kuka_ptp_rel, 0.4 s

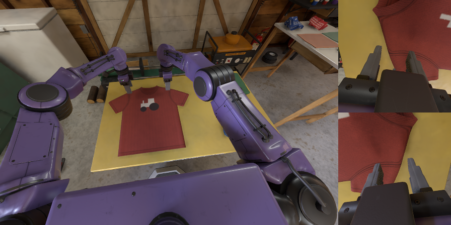R joints 107 -15 8 37 20 -84 -47, 654 -72 49, -1 -1 -100, 100 -1 -1, 50. L joints 99 15 62 48 -38 -93 -35, 657 168 50, -1 0 -100, -100 1 1, 50. Torso joints 671. Base. Head -8 58. Camera 119 -10 573, 53 -7 -85, -14 -99 0

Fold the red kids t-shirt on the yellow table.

R: PTP_REL {A1 -3.59, A2 -0.18, A3 -0.73, A4 -2.01, A5 -0.99, A6 1.86, A7 -0.69}
L: PTP_REL {A1 -3.49, A2 -0.18, A3 1.71, A4 -1.31, A5 -3.40, A6 2.07, A7 -0.95}
